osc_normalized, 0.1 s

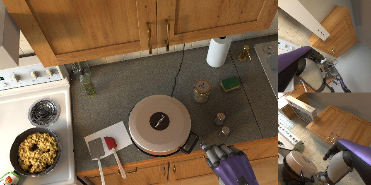R 683 -834 268, 73 24 -63, 58 27 77, 40, tips 27 35 218, 27 128 219, 11 76 129, -17 70 116, -38 69 104. L 582 15 671, -24 -96 -17, -97 23 4, 168, tips 26 18 216, 37 -182 218, 7 -183 219, -22 -184 213, -49 -181 180. Camera 359 -567 1533, 48 -2 -88, -16 -98 -7

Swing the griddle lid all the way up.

[-0.005, -0.021, -0.095, -0.045, -0.096, 0.027, 0.52, 0.000, 0.000, 0.000, 0.000, 0.000, 0.000, 0.000, 0.000, 0.000, 0.000, 0.000, 0.000, 0.000, 0.000, 0.000, 0.000, 0.000, 0.000, 0.000, 0.000, 0.000, -1.00, 0.000, 0.000, 0.000, 0.000, 0.000, 0.000, 0.000, 0.000, 0.000, 0.000, 0.000, 0.000, 0.000, 0.000, 0.000]
